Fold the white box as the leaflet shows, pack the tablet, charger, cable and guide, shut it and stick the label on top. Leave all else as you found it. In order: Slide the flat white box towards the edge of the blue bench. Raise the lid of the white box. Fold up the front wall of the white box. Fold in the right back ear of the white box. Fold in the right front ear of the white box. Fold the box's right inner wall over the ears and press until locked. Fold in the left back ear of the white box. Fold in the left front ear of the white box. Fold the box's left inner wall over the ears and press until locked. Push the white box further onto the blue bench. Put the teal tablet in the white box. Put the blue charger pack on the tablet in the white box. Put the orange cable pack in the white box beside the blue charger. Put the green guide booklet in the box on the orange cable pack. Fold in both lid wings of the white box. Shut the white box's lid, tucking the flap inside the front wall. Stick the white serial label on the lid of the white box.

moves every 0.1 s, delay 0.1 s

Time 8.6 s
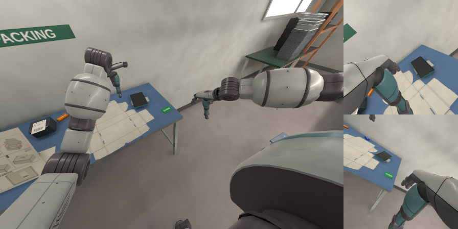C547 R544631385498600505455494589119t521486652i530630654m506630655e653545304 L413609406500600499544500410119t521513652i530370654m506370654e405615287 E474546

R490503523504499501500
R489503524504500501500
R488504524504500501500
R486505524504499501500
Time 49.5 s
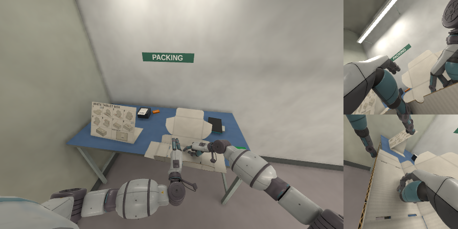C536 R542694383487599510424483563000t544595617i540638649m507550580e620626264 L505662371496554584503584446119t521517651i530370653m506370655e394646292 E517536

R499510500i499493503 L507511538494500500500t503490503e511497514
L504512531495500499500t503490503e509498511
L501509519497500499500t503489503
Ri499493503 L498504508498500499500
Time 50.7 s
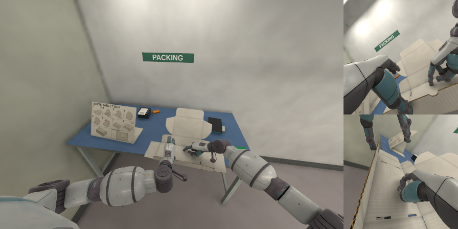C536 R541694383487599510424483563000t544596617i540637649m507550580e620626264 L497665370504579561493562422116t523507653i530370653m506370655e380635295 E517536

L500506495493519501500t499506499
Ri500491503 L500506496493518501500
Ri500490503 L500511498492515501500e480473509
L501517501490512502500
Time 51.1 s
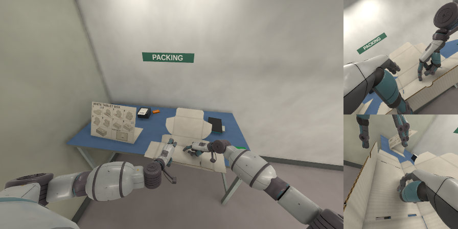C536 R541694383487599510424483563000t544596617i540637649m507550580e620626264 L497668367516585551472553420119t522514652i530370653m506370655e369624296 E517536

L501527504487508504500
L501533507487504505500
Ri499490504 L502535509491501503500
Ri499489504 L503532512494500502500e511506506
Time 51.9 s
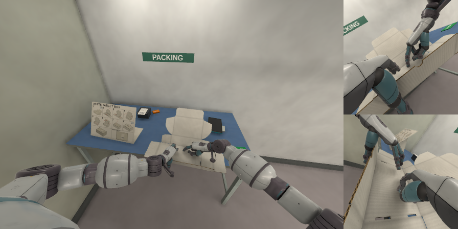C536 R541694383487599510424483563000t544596617i541637649m507550580e620626264 L499689375514594531461534415119t522514652i530370653m506370655e372621303 E517536

Ri499488504 L503512513
L501515507
Ri499488504 L500512504
L500511502
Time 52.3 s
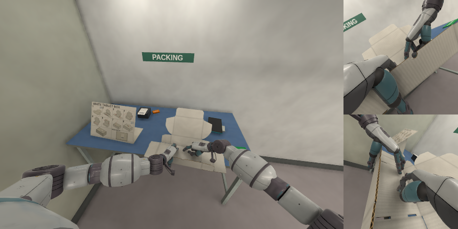C536 R541693383487599510424483563000t544596617i540637649m507550580e620626264 L500694379514594531461534415119t522514652i530370653m506370655e375623304 E517536

Ri499488504 L500509501t499500500
Ri499487504 L500508501
hold
hold
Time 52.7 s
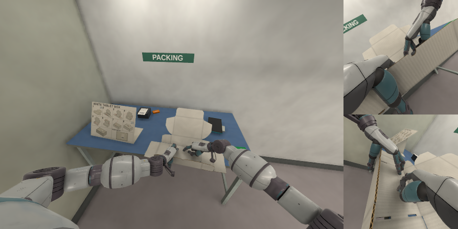C536 R541694383487599510424483563000t544596617i540637649m507550580e620626264 L500695379515593533461536415119t521514652i530370653m506368654e376625304 E517536

R501511499i499487505 Lt500500499
Lm500503501
Lt501500499
Lt501498501m500504502
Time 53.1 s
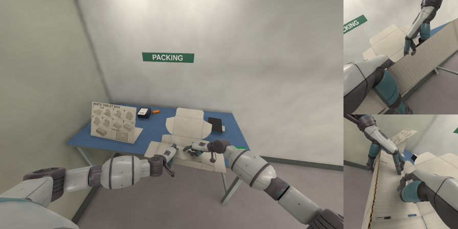C536 R541693383487599511425483563000t544596617i540637650m507550580e620626264 L500695379515593534461537415119t521513651i530370653m506368654e376625303 E517536

Ri499488504 L500506502t501497501i500501500
Ri500488504 Lt500495502
Lt500495501i500501500m500505501
Li500501501
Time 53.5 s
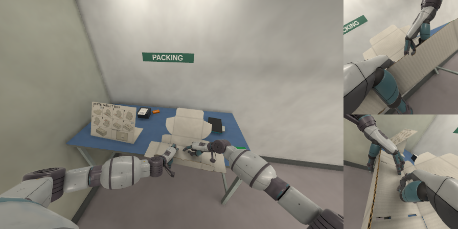C536 R541693383487599511425483563000t544596617i540637650m507550580e620626264 L500695379515593534461537416119t522510652i530370653m506368654e376625303 E517536

Li500502501
Ri499488503 Lm500505502
Lt500498501
Ri499487503 Lm500506502
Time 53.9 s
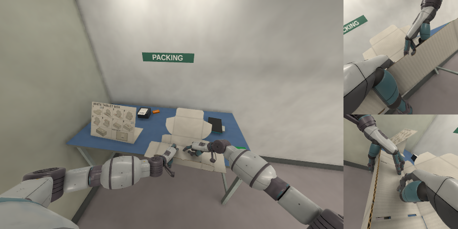C536 R541693383487599511425483563000t544596617i540637649m507550580e620626264 L500695379515593534461537416117t522507653i530371654m506368654e376625303 E517536

Lt500499500i500501500
Lt500501499
Ri499486505 Lt500502499m500506501
Ri499485505 Lt500499500m500506501
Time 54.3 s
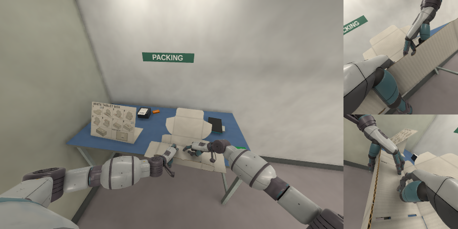C536 R541694383487599510424483563000t544596617i540637649m507550580e620626264 L500695379515593534461537416116t522506653i530371653m506369655e376625303 E517536

Lt500498501
Ri499486505
Lm500506501
Lt500501500i500501500m500507502
Li500502501
Lt500502499i500504501
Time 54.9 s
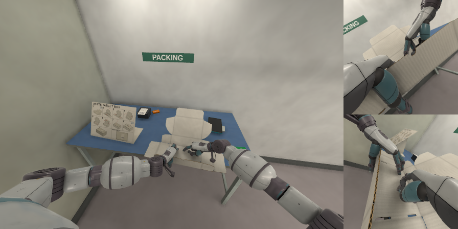C536 R541693383487599511424483563000t544596617i540636650m507550580e620626264 L500695379515593534461537416115t523506653i530371653m506369654e376625303 E517536

Li500505501
Ri500486504
Lt499500500i500506502m500507501
Lt499500500i500508503
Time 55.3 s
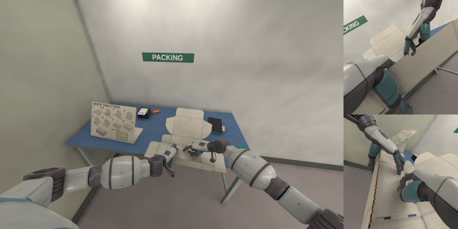C536 R541693383487599511424483563000t544596617i540636650m507550580e620626264 L500695379515593534461537416115t523507652i530373654m506370655e376625303 E517536

Ri499486504 Li500509503
Li500506501
Lm500506501
Li500504501
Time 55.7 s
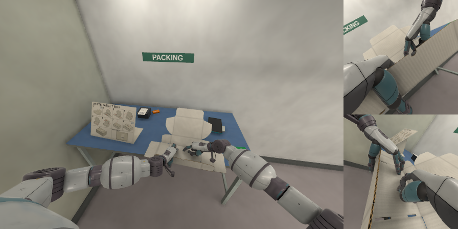C536 R541693383487599511425483563000t544596617i540636649m507550580e620626264 L500695379515593534461537416114t522508652i530375655m506370655e376625303 E517536

Li500506502
Lt500501500i500506501m500505501
hold
hold
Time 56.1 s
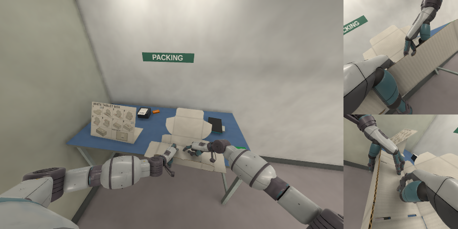C536 R541693383487599511425483563000t544596617i540636649m507550580e620626264 L500695379515593534461537416115t522508652i530375655m506370655e376625303 E517536

Lt501499501i500509503
Lt501499500i500510503
Ri499486505
Li500508501
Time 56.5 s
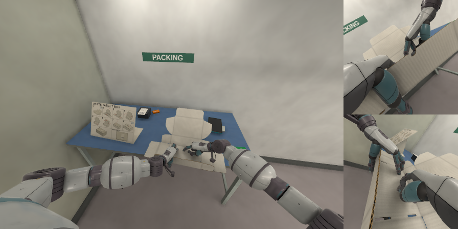C536 R541693383487599511425483563000t544596617i540636649m507550580e620626264 L500695379515593534461537416115t522508653i530375655m506370655e376625303 E517536

Lt500498500i500507501m500504500
Lt500497501
Li499510503
Li499512503m500503501
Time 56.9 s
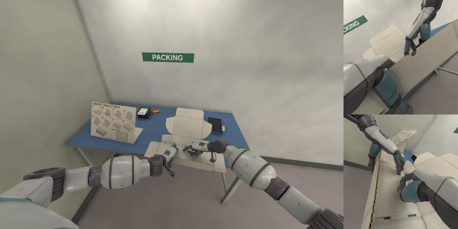C536 R541693383487599511425483563000t544596617i540636650m507550580e620626264 L500695380515593534461537416113t523506653i530375654m506371654e376625303 E517536

Ri498486504 Li500510502
Lt500501500i500509502
hold
Lm500502501
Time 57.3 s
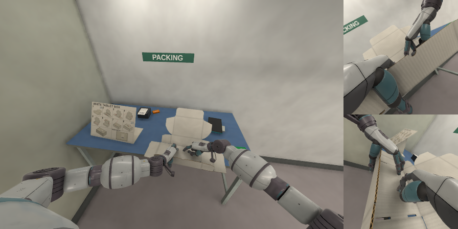C536 R541693383487599511424483563000t544596617i540636650m507550580e620626264 L500695379515593534461537416113t523506653i530375655m506371654e376625303 E517536

Lt499501499i500509502
Lt499501499
Lt499502499
Lt500499500m500501500
Ri499486504
Li500509502
Lt500499501i500510502
Lt500499501m500501501
hold
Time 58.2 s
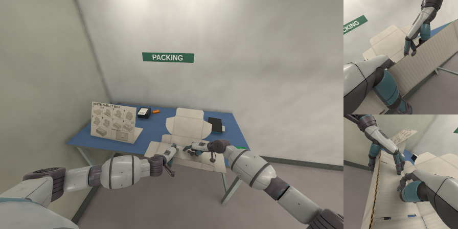C536 R541693383487599511424483563000t544596617i540636650m507550580e620626264 L501695379515593534461537416113t522506653i530375655m506371654e376625303 E517536

Lt500501500i499512503m500500501
Lt500502499
Ri500487504
Li500511502
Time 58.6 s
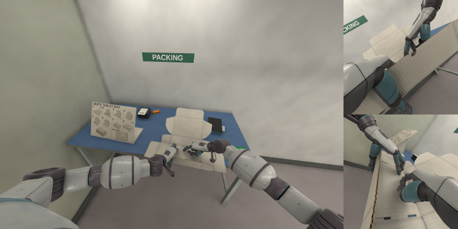C536 R541693383487599511424483563000t544596617i540636650m507550580e620626264 L501695379515593534461537416114t522507653i530375655m506370655e376625303 E517536

Lt501499501
Lt501498501i500510502
Lt501499500m500500499
Lt500501499i500511502
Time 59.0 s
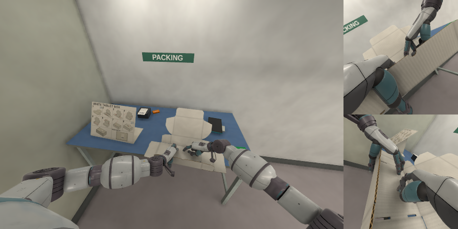C536 R541693383487599511425483563000t544596617i541636650m507550580e620626264 L500695379515593534461537416113t523507653i530375655m506370655e376625303 E517536

Lt500501499
Ri499487504 Lt500499500i500512502
R501511498 L499509500t500498501i500514503
R502508498 L499510500i500515504
R502503498 L499511500m500500501
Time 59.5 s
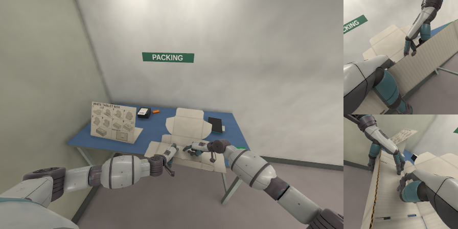C536 R541693383487599511425483563000t544596617i540636650m507550580e620626264 L501695380516593534461537416113t523506653i530375655m506370654e376625303 E517536

R505496498497501496500 Lt500501500i500512503
R510488496497502497500i499487503 L499512500i500511502
R519485494497505498500 Li500509502
R528486491496510500500i500505499 Lt499501499i500508501
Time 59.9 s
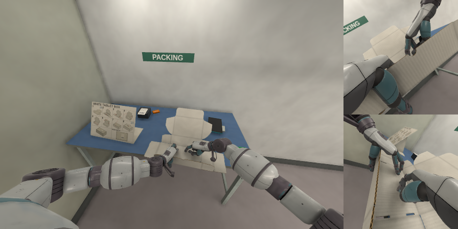C536 R543690381489599508425487565000t544596617i540625653m507550580e623624263 L501695379516592535461538416113t523507653i530377655m506370655e376626302 E517536

R535490487495514502500i501510497 Li500506501
R540493484494517502500i501511497 Li500504501
R543495483494518502500 Lt500499501i500503501
R544495484494518502500i500504499e523489470 L499512500t500499500i501502500
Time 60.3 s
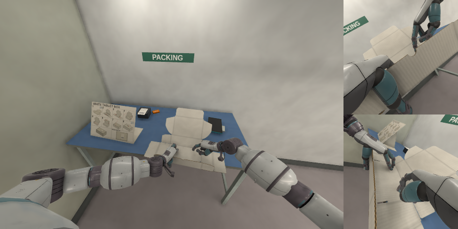C536 R557685375489599504440490579000t544596617i540632651m507550580e631621254 L501695379517592535461538416113t522507652i529377655m506370655e376626302 E517536

R543495483494518503500 Lt500499500i501502500
R543495484494518503500 Li501502501
R541496486493517502500 Lt500499500i501500500m500500499
R538496491492515502500 Lt501500500i501499500
